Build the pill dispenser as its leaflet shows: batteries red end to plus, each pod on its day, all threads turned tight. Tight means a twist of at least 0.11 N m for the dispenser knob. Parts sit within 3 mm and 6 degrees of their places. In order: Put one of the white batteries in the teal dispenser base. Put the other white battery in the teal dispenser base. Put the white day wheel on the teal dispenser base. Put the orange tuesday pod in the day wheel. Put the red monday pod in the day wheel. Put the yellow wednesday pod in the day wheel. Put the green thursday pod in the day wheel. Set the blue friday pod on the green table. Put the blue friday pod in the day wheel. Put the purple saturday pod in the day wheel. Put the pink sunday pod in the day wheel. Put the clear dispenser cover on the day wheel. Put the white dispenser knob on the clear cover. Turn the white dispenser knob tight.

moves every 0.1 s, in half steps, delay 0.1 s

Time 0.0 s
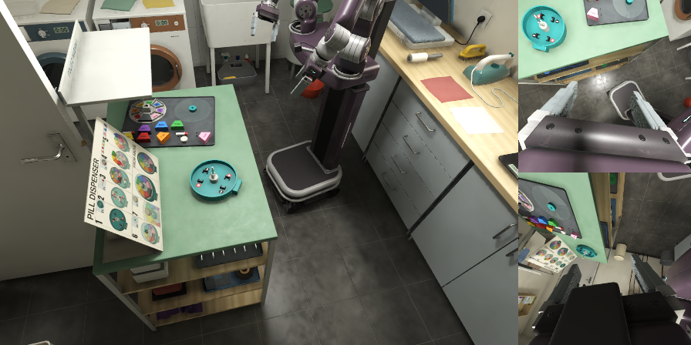C552 R513685587486573433588540525094e562587624 L543678492458590511524499597094e598584531

hold
B501501501
B504505503
B508510505
B512515508
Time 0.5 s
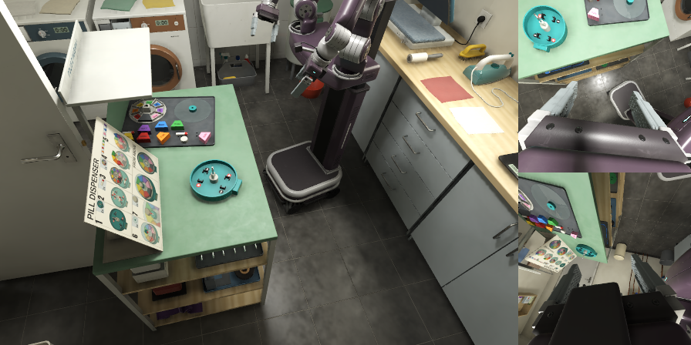C552 R513685585486573433588540525094e561587622 L544678490457590511524499597094e598584530

B515521511
R499500494 L499502494 B519526514
B522530517
B526535519
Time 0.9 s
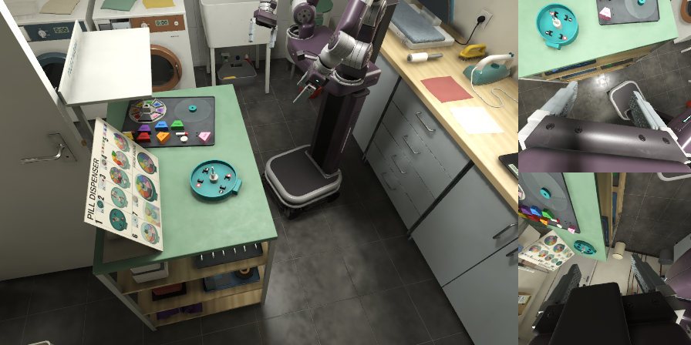C552 R511685568489573432587540529094e557587607 L545678474457590509520499598094e598584516

B529539521
B532543524
B534547526
B536551527
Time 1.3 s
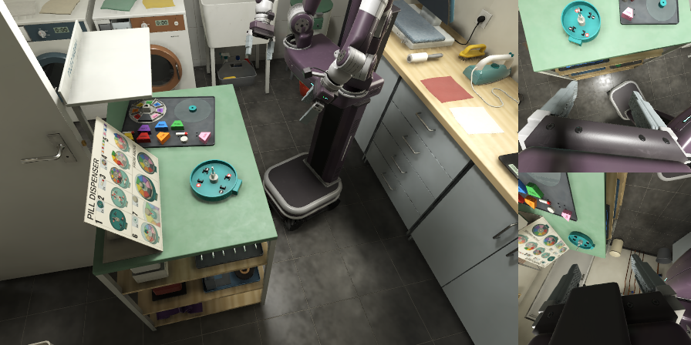C552 R508685545493573432585540534094e553587589 L548678453457590507514499599094e598584501

B538553529
B540556531
B542558532
B543559532
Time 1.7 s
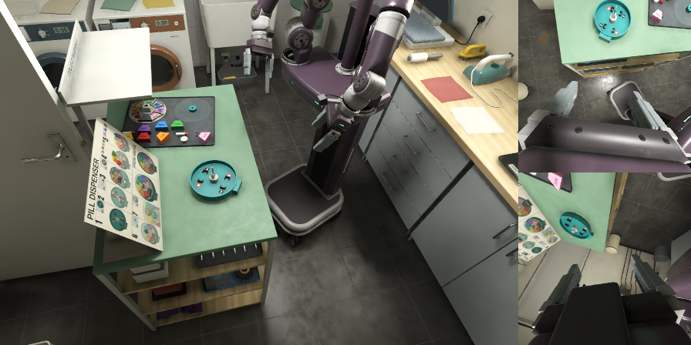C552 R508685510499573432582540541094e549587559 L556678422456590503505499600094e601584474

B544560533
B545562533
B545562533
B544561533
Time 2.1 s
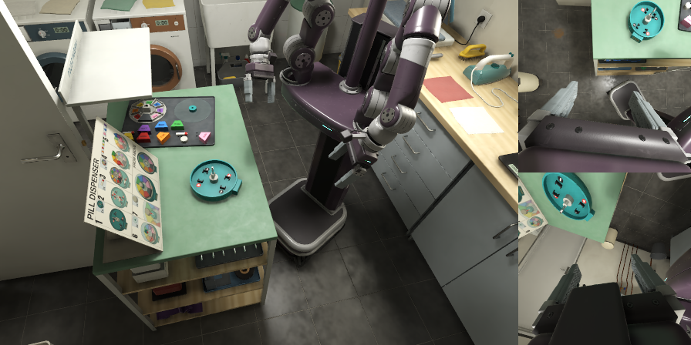C552 R511685470506573432578540549094e547587524 L567678387456590499496499600094e607584444

B543561533
B543560533
B542558532
B540556531
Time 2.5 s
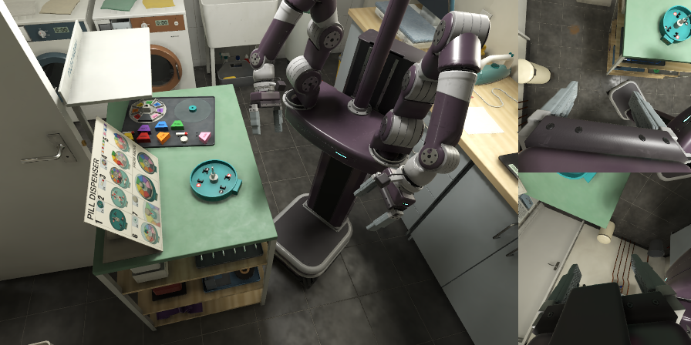C552 R518685431512573433573540556094e549587488 L582678355456590495486499599094e616584415

B539554529
B537550527
B535547526
B532544524
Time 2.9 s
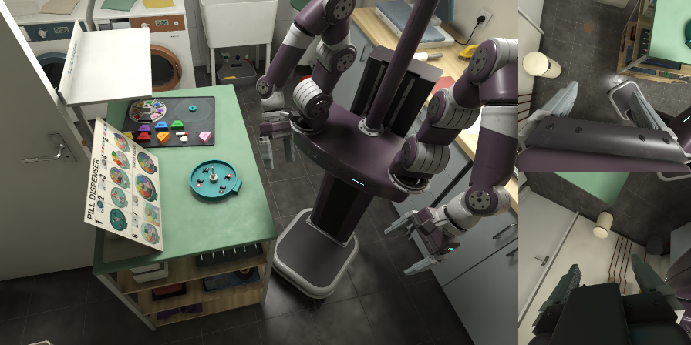C552 R528685395518573434567540563094e554587450 L599678324457590491477499597094e629584384

B529540522
R500498504 B526535519
B523530517
B519526514
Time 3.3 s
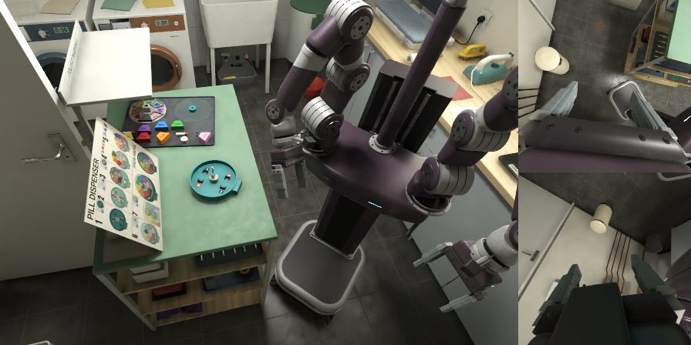C552 R536685372522573435563540567094e559587429 L611679306458590488471499596094e637584368

B515521511
B512516509
B508511506
B504506503
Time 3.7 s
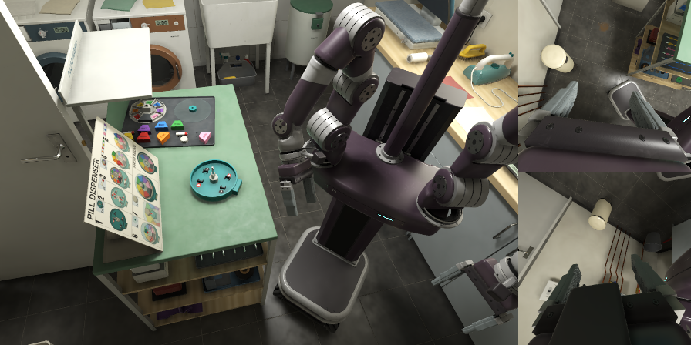C552 R541685363524573436561540568094e561587421 L617678298458590487469499595094e641584362

hold
hold
hold
hold
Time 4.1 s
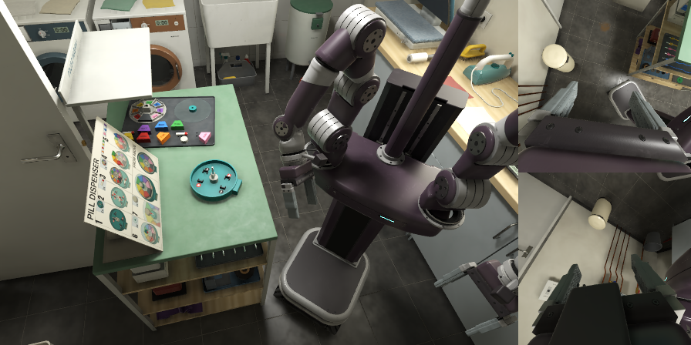C552 R541685362524573436561540568094e562587419 L617678298458590487468499595094e642584360

hold
hold
hold
hold
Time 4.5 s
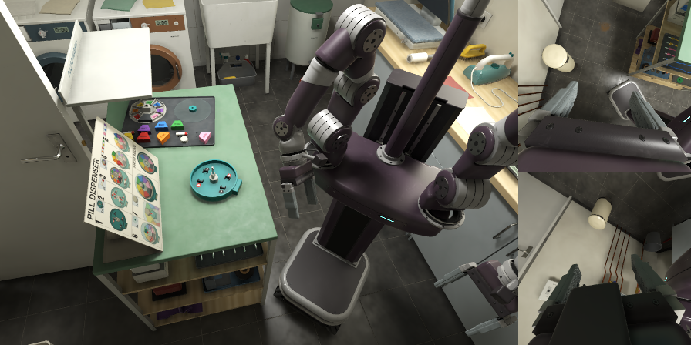C552 R541685362524573436561540568094e562587419 L617678298458590487468499595094e642584360

R489504513506502503460
R478508526512504509460
R474512531516504512460
R472512532517504511467
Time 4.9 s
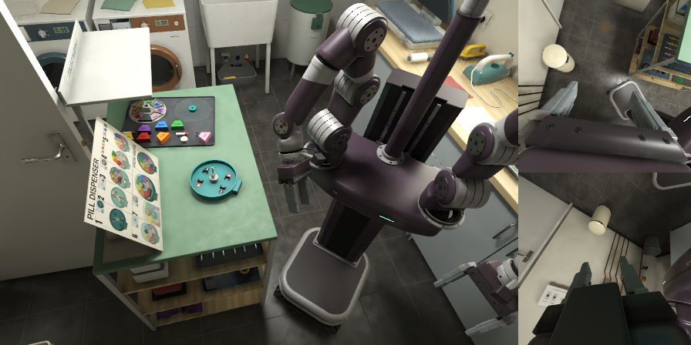C552 R538686365520577440561539569049e563586420 L617678298458590487468499595094e642584360

R466514537520504512500
R461516545525506512500
R454520553531508510500
R447522561536510507500
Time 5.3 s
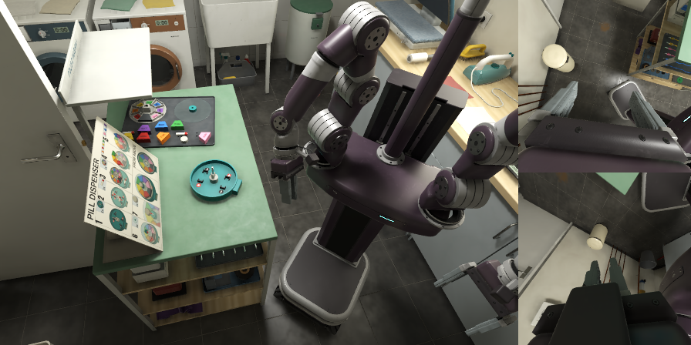C552 R531689374512587452561532573021e564586420 L617678298458590487468499595094e642584360

R443524566539512504500
R441526567538512499500
R441526567538510495500
R439526568538508490500
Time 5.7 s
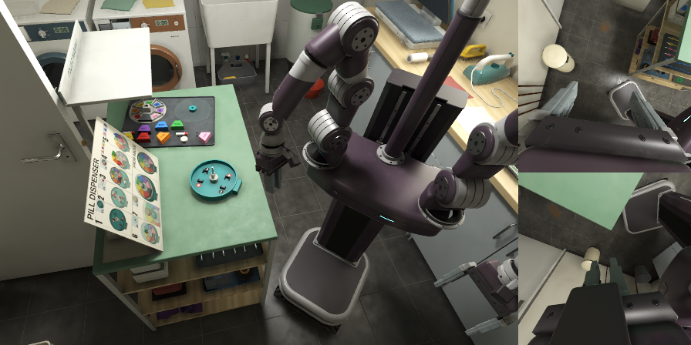C552 R520694387509596475566513574021e557585417 L617678298458590487468499595094e642584360

R438526571534508483500
R439526572531506478500
R439526572528504473500
R441526571523502476500
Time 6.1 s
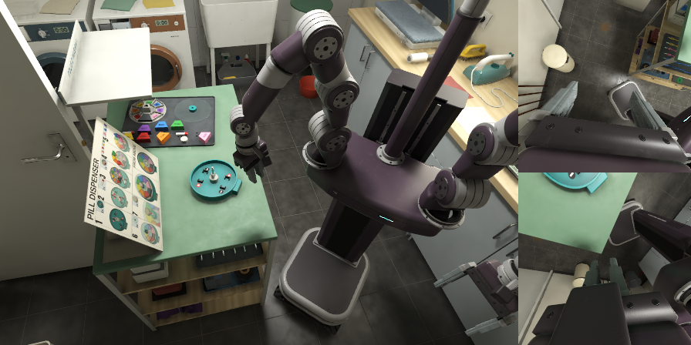C552 R507700402522597496569487571021e539588413 L617678298458590487468499595094e642584360

R441528571510500497500
R440526570498498522500
R445522567495496537500
R450520562497494540500
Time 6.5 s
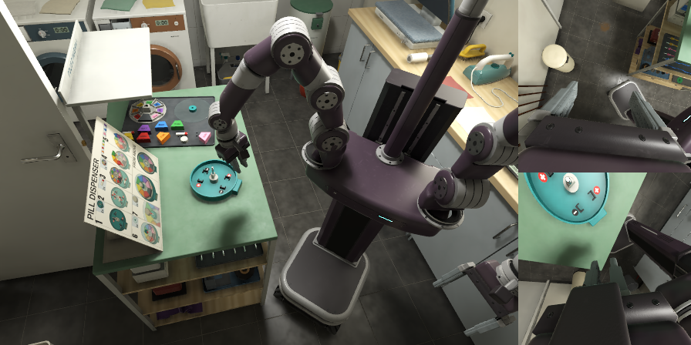C552 R494706416521598500570485570021e525594417 L617678298458590487469499595094e642584360

R451520559502492540500
R448520559505490538500
R448520559508488539500
R450518558510488538500
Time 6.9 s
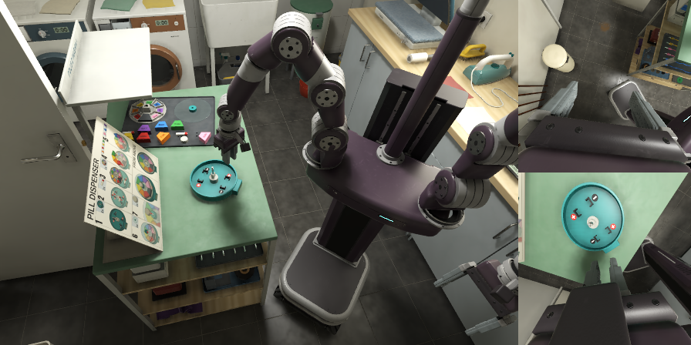C552 R482711430490600501566506575021e525595424 L617678298458590487469499595094e642584360

R451518557511488537500
R450518555513486536500e498528522 Le500498500
R451518557518486533500e519544514 Le500498500
R455516559520486532500e518548515 Le500498500
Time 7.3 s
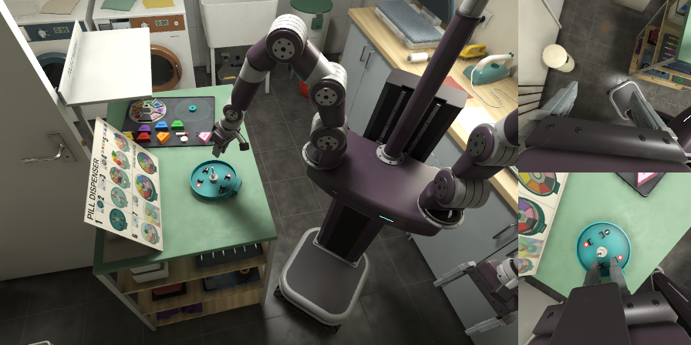C552 R473715440469595507557513581021e523598427 L617678298458590487468499595094e642584360

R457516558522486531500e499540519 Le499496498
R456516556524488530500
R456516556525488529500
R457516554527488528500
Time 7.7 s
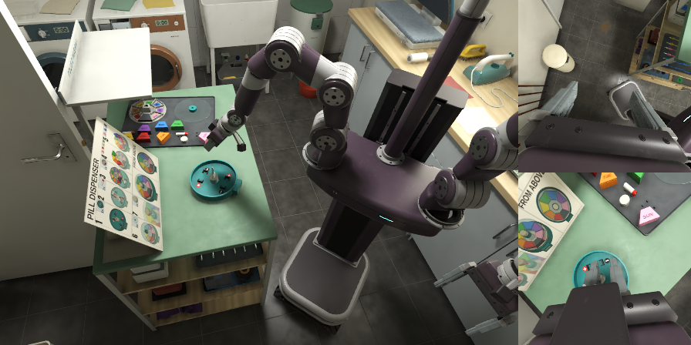C552 R463719451449584517546511588021e523607431 L617678298458590487468499595094e642584360

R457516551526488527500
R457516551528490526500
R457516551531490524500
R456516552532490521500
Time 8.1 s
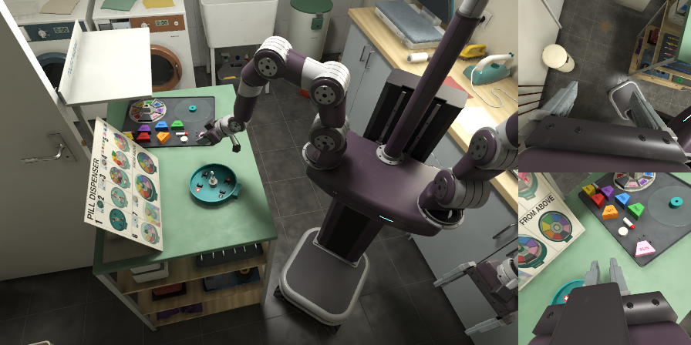C552 R454723462433569527537501593021e517616437 L617678298458590487468499595094e642584360

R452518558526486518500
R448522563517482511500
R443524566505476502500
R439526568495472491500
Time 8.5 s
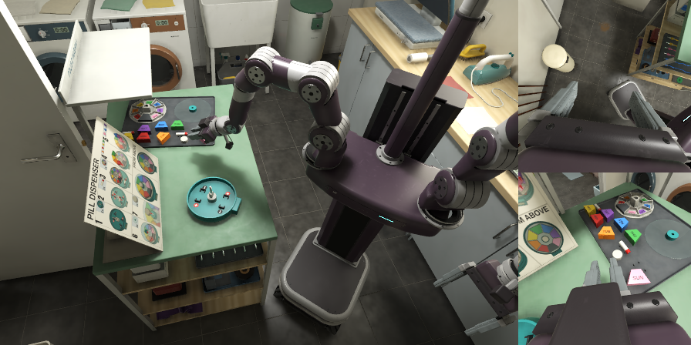C552 R443727475423558528527489596021e511628444 L617678298458590487469499595094e642584360

R443526566490468485500
R450526562489468483500
R457526558489470483500
R463528553489474483500
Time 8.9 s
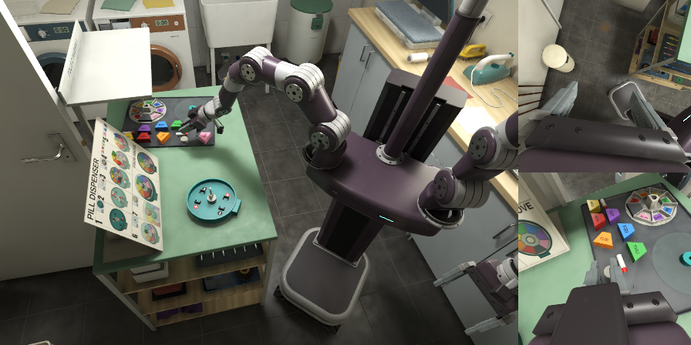C552 R431733488426567506504495600021e507636459 L617678298458590487469499595094e642584360

R475526537493482488500
R488520523498490492500
R496508509498496496500
hold
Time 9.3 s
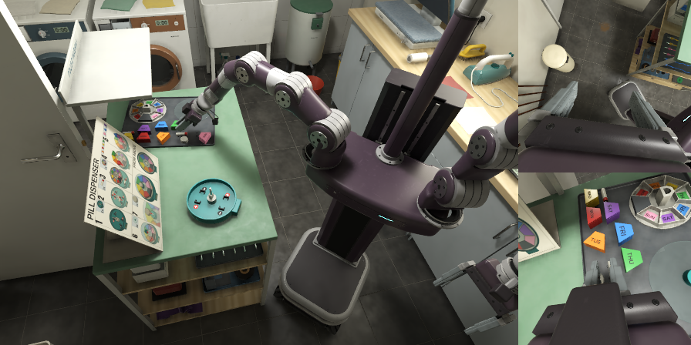C552 R426738495431572494492500600021e503645467 L617678298458590487469499595094e642584360

hold
hold
hold
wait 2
R503496496
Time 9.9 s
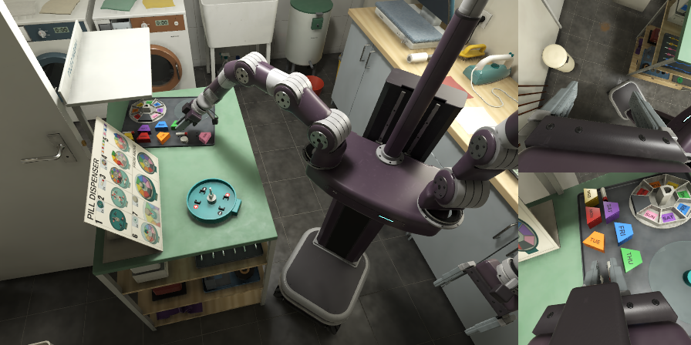C552 R426738495431572494492501600021e503646468 L617678298458590487468499595094e642584360

hold
hold
R502498499
hold
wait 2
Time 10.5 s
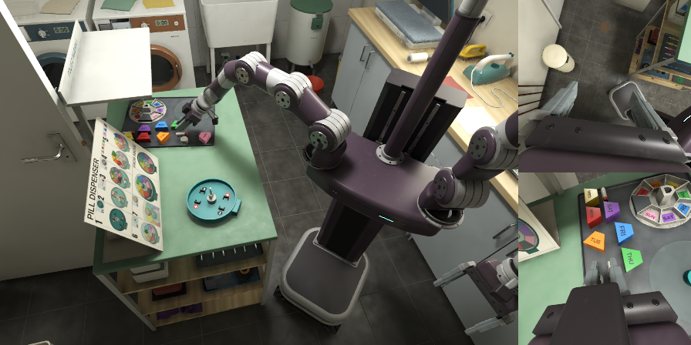C552 R426738495431572494492501600021e503646468 L617678298458590487468499595094e642584360

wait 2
R497502504502500499500
R495506507
R490520510
R489530513
R493540508
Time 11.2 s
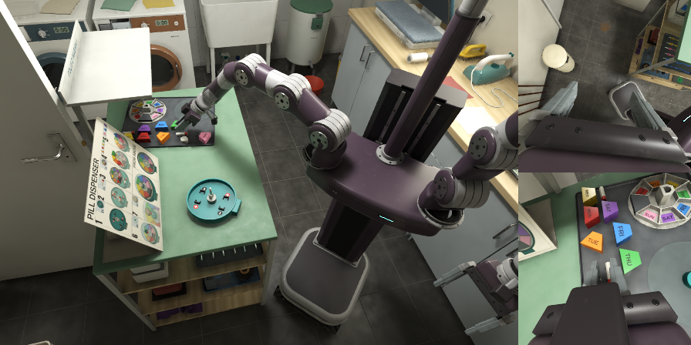C552 R424740496432573494492500600021e502649468 L617678298458590487468499595094e642584360

R497538504
R502530499
R504518498
R502506499
